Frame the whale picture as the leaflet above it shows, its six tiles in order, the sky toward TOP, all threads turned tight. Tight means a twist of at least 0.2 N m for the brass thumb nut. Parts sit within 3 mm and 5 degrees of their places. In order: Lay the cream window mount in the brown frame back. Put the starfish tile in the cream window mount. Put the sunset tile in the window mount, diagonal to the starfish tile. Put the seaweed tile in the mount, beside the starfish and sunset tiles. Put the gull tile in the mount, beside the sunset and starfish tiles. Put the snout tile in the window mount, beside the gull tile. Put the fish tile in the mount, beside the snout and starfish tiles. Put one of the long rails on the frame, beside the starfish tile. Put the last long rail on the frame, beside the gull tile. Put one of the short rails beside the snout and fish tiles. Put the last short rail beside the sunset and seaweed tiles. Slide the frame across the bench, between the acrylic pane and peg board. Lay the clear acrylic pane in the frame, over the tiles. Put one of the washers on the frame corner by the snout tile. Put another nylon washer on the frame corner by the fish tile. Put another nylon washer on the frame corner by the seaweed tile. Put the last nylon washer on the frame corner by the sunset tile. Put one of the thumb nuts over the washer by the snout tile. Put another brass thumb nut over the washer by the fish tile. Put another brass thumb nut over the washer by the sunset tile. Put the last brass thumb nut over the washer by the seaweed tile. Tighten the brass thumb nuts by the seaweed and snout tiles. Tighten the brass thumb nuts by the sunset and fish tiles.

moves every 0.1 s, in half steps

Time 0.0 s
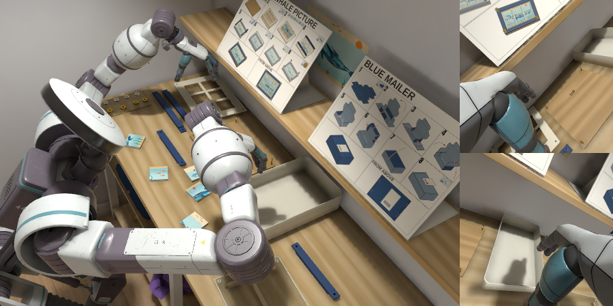C543 R521772522500600500599500517119t521486652i530630654m506630655e521722404 L481769639499600500401499483119t521514652i530370654m506370654e376793648

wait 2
R500502500
Re500496500 L500502500e498500498
Re500494500 Le497498495
Re500492500 Le495496495
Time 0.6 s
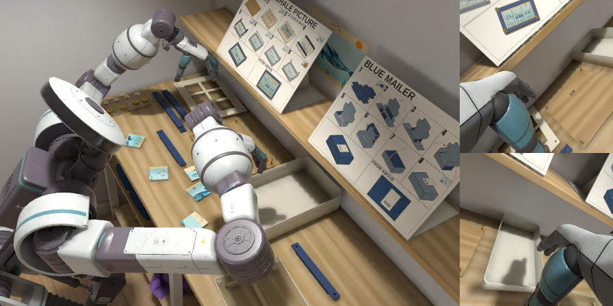C543 R521772522500600500599500517119t521486652i530630654m506630655e521722404 L481769639499600500401499483119t521514652i530370654m506370654e376793648

Re500492500 Le495496495
Re498490498 Le495496493
R500502500e498486498 Le495496493
Re498486500 Le493496491
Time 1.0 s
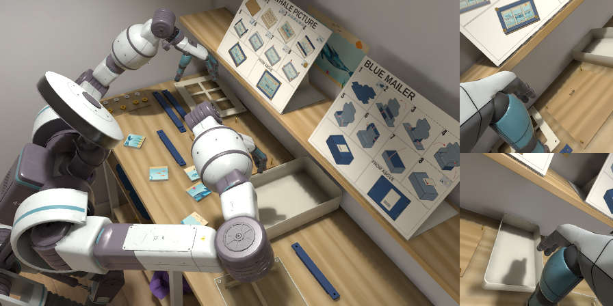C543 R521772522500600500599500517119t521486652i530630654m506630655e521719404 L481769639499600500401499483119t521514652i530370654m506370654e374792646

Re500484500 Le493494491
Re498482500 Le492492488
Re498482500 Le492494488
Re498482500 Le492492488
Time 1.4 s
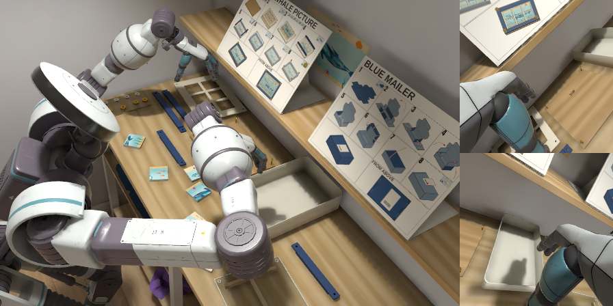C543 R521772522500600499599500517119t521486652i530630654m506630655e521716404 L481769639499600500401499483119t521514652i530370654m506370654e373790644

Re500484500 L502502500e492492486
Re498480500 Le491490484
R500502500e498478500 Le489490484
Re498478500 Le489490484
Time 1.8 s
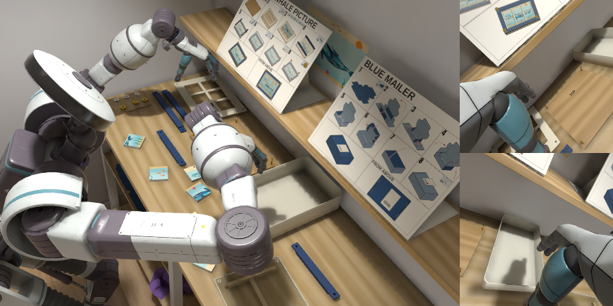C543 R521773522500600500599500517119t521486652i530630654m506630655e521711404 L481769639499600500401499483119t521514652i530370654m506370654e371788641

Re498478500 Le489490484
R500502500e498478502 Le489488484
Re498478502 Le489488482
Re496476501 Le489486482
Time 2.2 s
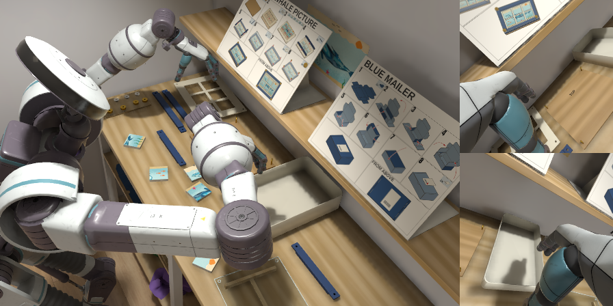C543 R521773522500600499599500517119t521486652i530630654m506630655e520707405 L481769639499600500401499483119t521514652i530370654m506370654e369786638

Re496476501 Le489486482
Re496476501 Le489486482
Re494476501 Le489486480
Re494474501 Le487484480
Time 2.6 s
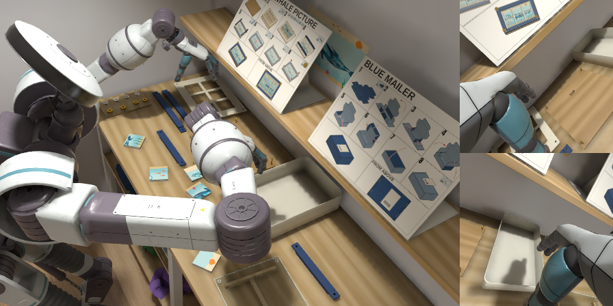C543 R521773522500600499599500517119t521486652i530630654m506630655e519701405 L481769639499600500401499483119t521514652i530370654m506370654e366783634

Re491472503 Le487482480
Re489472502 Le487482480
Re489470502 Le489480480
Re487470502 L500500500e489480480
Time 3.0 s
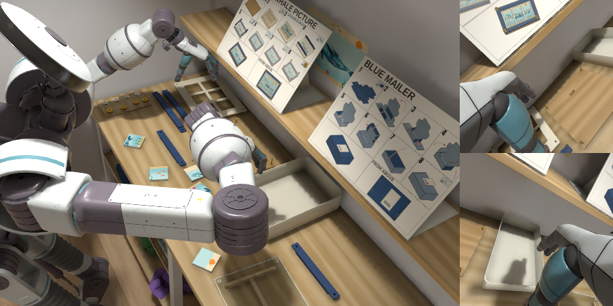C543 R521773522500600499599500517119t521486652i530630654m506630655e517695406 L481769639499600500401499483119t521514652i530370654m506370654e364779630

Re486468502 Le490480478
Re483466503 Le490480478
R498498498e481464503 L500498500e490478478
Re481468503 Le491480480
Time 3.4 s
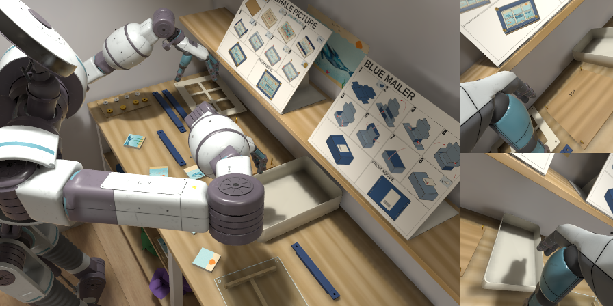C543 R521773522500600499599500517119t521486652i530630654m506630655e514688407 L481769639499600500401499483119t521514652i530370654m506370654e361774625

R500498500e483474503 Le493484484
Re487482504 Le494488487
R500498500e487484502 L502498500e497490491
Re490484500 L502494500e497490493
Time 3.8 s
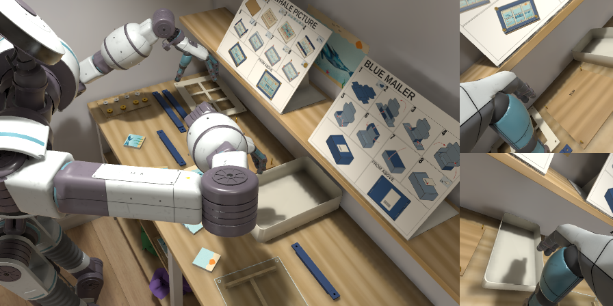C543 R521773522500600499599500517119t521486652i530630654m506630655e510683408 L481769639499600500401499483119t521514652i530370654m506370654e360771622

R500496500 L500496500e497494495
Le499496496
hold
hold
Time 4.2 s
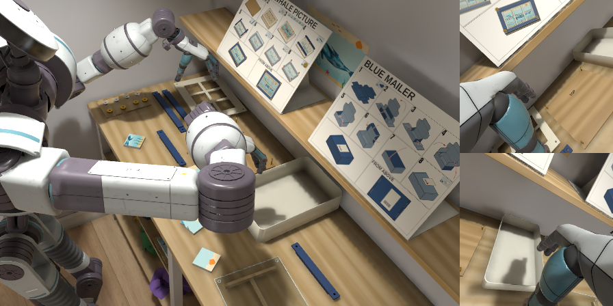C543 R521772522500600500599500517119t521486652i530630654m506630655e509681408 L481769639499600500401499483119t521514652i530370654m506370654e360770621

hold
hold
hold
hold
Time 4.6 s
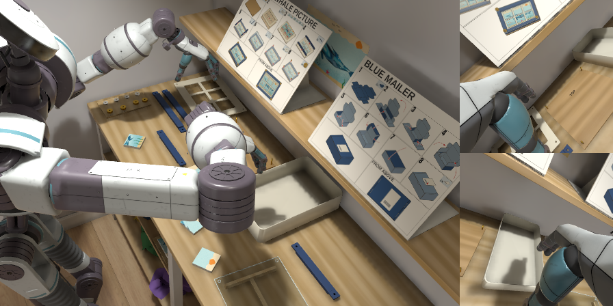C543 R521773522500600500599500517119t521486652i530630654m506630655e509682408 L481769639499600500401499483119t521514652i530370654m506370654e360771621

R503498482 L507504483
R509502461500498500500 L517510460500502500500
R516508432500494500500e484498426 L531520428500504500500
R522514406500492500500e474498402 L541528404500506498500
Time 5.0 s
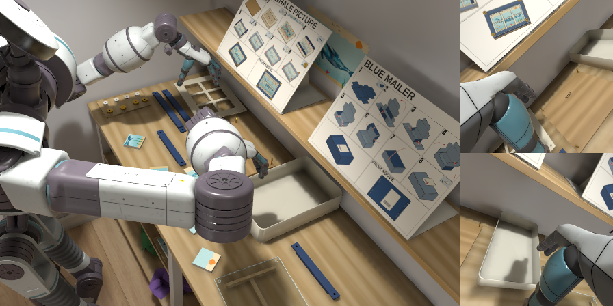C543 R523774515501600499598500519119t521486652i530630654m506630655e507682399 L485772632499600500401499484119t521514652i530370654m506370654e362772620

R525522391502492500500e465504384 L546536388500506498500
R524532384502492500500e460512381 L548540385500506500500
R523546388500490500500e455520387 L549542383500506500500
R524554395500490500500e451524396 L551542383500506498500
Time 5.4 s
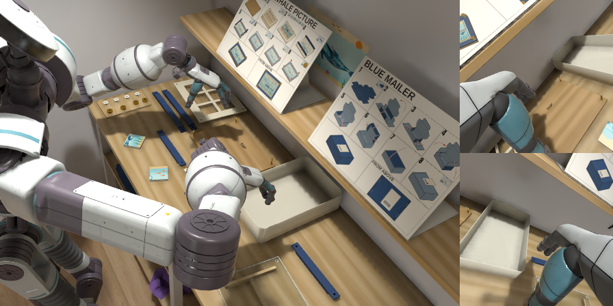C543 R528781491500600500597500526119t521486652i530630654m506630655e499684375 L494780607499600500401499489119t521514652i530370654m506370654e369778615

R524562399500492500500e451528408 L551540383498508498500
R519574400500494502500e454534417 L549544383498508500500
R518574410502494500500e457534430 L551542383500506498500
R517566424502494500500 L551540383500506498500
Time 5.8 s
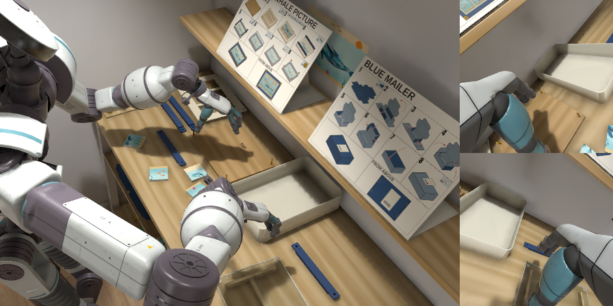C543 R532795470500600500595500531119t521486652i530630654m506630655e489691358 L505790582500600500400500493119t521514652i530370654m506370654e381786606

R514552444500496500500 L551542383498506498500
R510534463500498500500 L550542385498508498500e554538432
R503518484 L545542390
R501506494 L542538400500506500500
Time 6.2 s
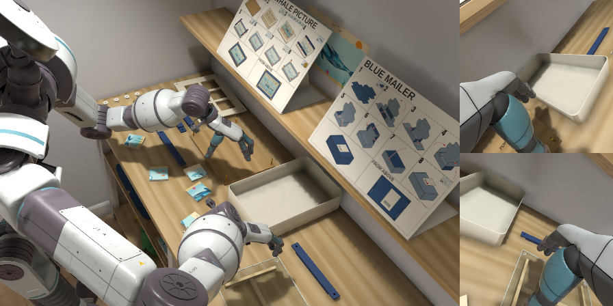C543 R534804462499600500594501533119t521486652i530630654m506630655e485695352 L514798560500600500400500498119t521514652i530370654m506370654e393794592

L532530422
L521520449498504498500
L510510475498502498500
hold
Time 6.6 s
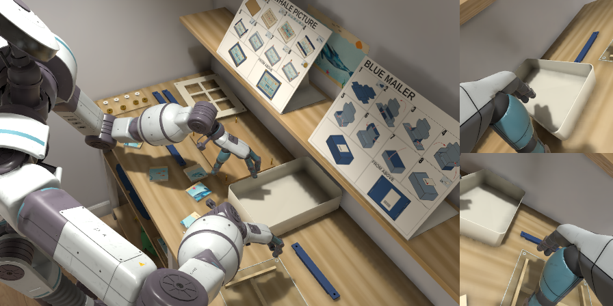C543 R534804461500600500594500533119t521486652i530630654m506630655e485695352 L520803545500600500400500501119t521514652i530370654m506370654e398797585

hold
hold
hold
B499504506
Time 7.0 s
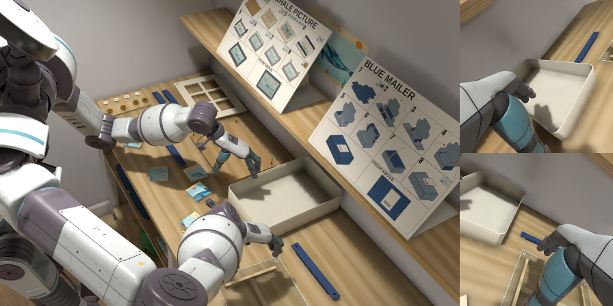C543 R534804461500600500594500533119t521486652i530630654m506630655e485695352 L520804545500600500400500501119t521514652i530370654m506370654e398797585

B497510517
B494518530
B491524540
B489529548
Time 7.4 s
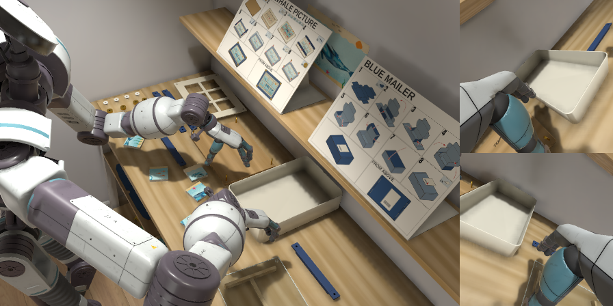C543 R533804475499600501592500539119t521486652i530630654m506630655e491695367 L514804558500600500400500495119t521514652i530370654m506370654e387797592

B488532554
B487534556
B487533556
B488531552
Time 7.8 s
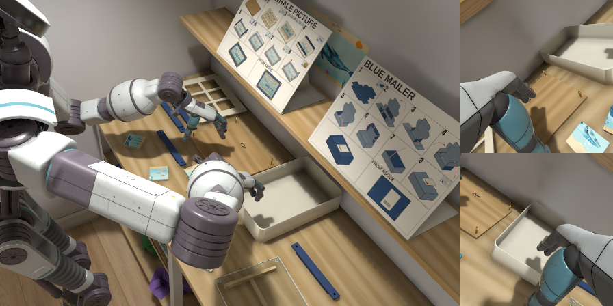C543 R522804518499600500584501555119t521486652i530630654m506630655e500695400 L488804596501600500403500477119t521514652i530370654m506370654e360797605

B490527546
B492521536
B495514525
B497507513
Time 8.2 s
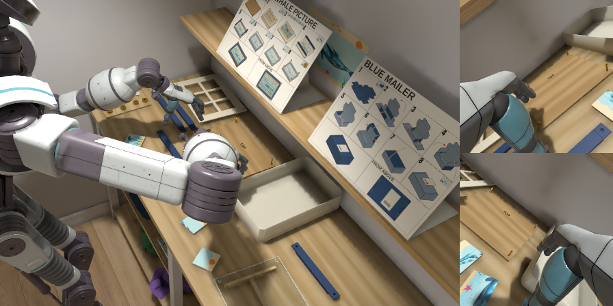C543 R510804543500600499577501564119t521486652i530630654m506630655e503695423 L469804617501600500406501466119t521514652i530370654m506370654e341797611

hold
hold
hold
hold
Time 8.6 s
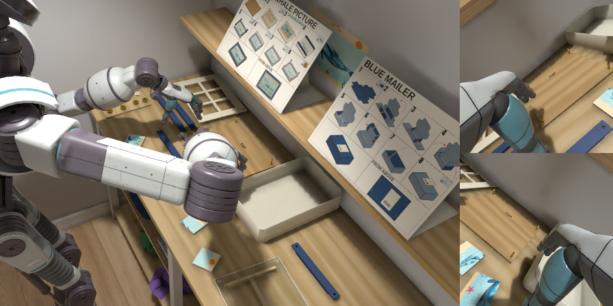C543 R510804543500600500577500564119t521486652i530630654m506630655e503695423 L468803617501600500406501466119t521514652i530370654m506370654e340797611

hold
hold
Li501500500
Li502500500m501500500
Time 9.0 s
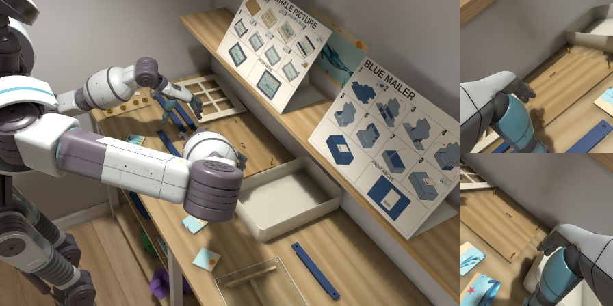C543 R510804543500600500577500564119t521486652i530630654m506630655e503695424 L468803617501600500406501465119t521514652i530370654m506370654e340797611

Li503500500m502500500
Lm503500500
R500500500
Li501500500
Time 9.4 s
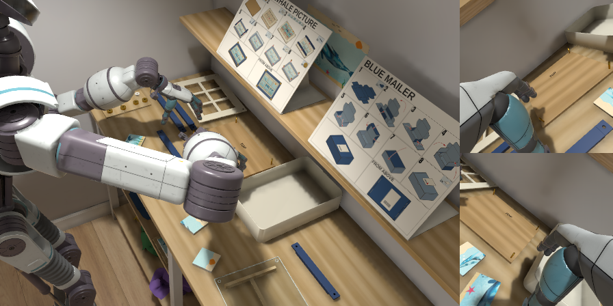C543 R510804543500600500577500564119t521486652i530630654m506630655e503695424 L468804617501600500406501465119t521514652i533371654m509370654e340797611

hold
hold
L503502507t500498501i500505501m500502500
L505504517t500495501i500508501m500506500
L509506530500498500500t500492501i500511500m500509500
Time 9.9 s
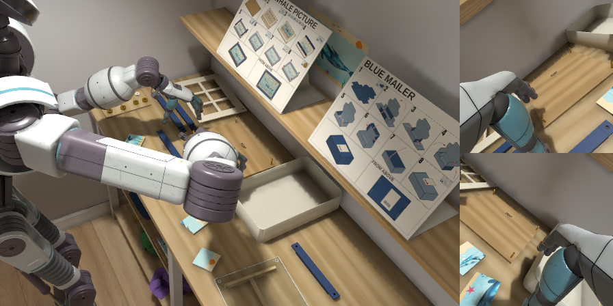C543 R510804543500600500577500564119t521486652i530630654m506630655e502695424 L469804619500600500406500465115t522511652i533377655m509374654e340797612

L511508541t500489501i500510500m500511500
L512510547t500488501i500510500m500511500
L513512551500498498500i500510500m500511500
L513512553t500496499i500511500m500511500
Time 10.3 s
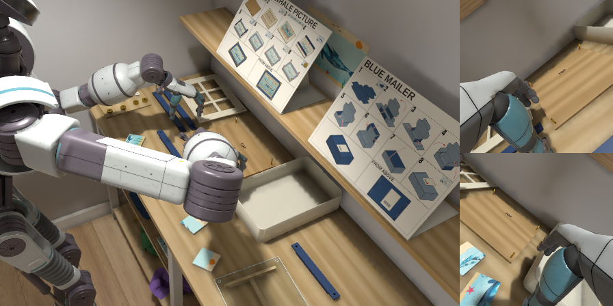C543 R510804543500600500577500564119t521486652i530630654m506630655e502695424 L472806629501600500407501464088t522497655i533390655m509387654e341795615

L513512553500498500500t500499498i500511500m500511500
L515510551500498500500t500496499i500511500m500511500
L515512551500496498500t500492500i500511500m500511500
L513512551t500490500i500511500m500511500
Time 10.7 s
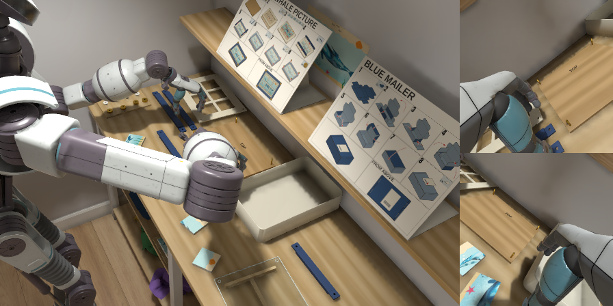C543 R510804543500600500577500564119t521486652i530630654m506630655e502695424 L475809641501600500407501462070t522492653i533404655m509401654e343793618

L513510551t500489500i500511500m500511500
L515510551502498498500t500490500i500512500m500511500
L515514551t500490500i500505500m500511500
L513512551500498500500t500489500i500505500m500505500
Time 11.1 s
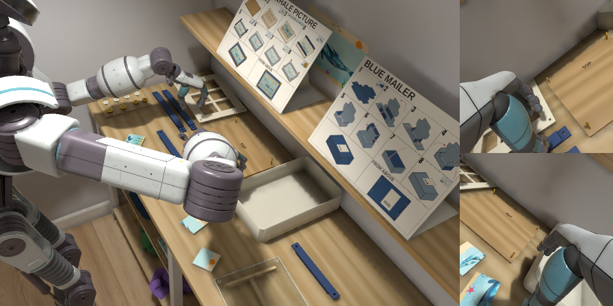C543 R510804543500600500577500564119t521486652i530630654m506630655e503695424 L478812651501600500408501461045t522480654i533415655m509414655e346791621

L513510551500496500500t500489500m500505500
L513512551t500489500
L515512551502498498500t500497499i500503499m500503499
L515510553t501487497i499507498m500507498
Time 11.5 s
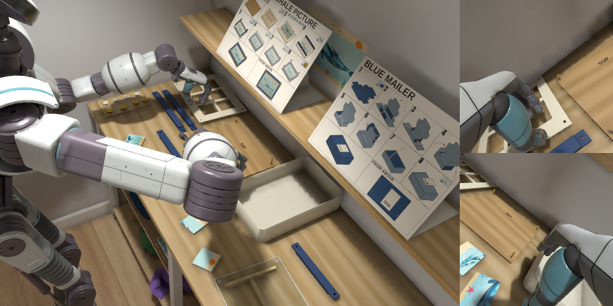C543 R510804543500600500577500564119t521486652i530630654m506630655e503695424 L481814661501600500408501460032t522470653i533418655m509418654e349788623

L513512553500498498500t500498500i501500500m501500500
L513512553500496498500t500496500i500500501m500501500
L513514551t500489498i500504500m500504499
L516510549t499501500i500498500m500498500
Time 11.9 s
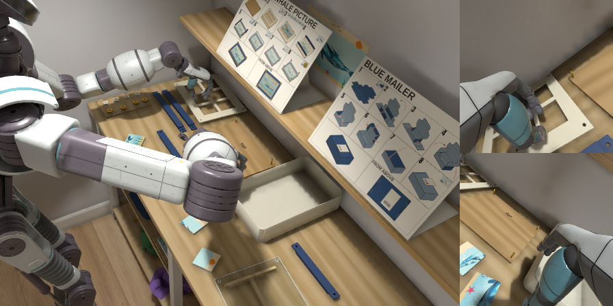C543 R510804543500600500577500564119t521486652i530630654m506630655e503695424 L484817672502600500409502458023t522464652i533421654m509421654e353785626

L515510551502498498500t499503501m500497501
L513512551
L513512551500496500500
L513512551
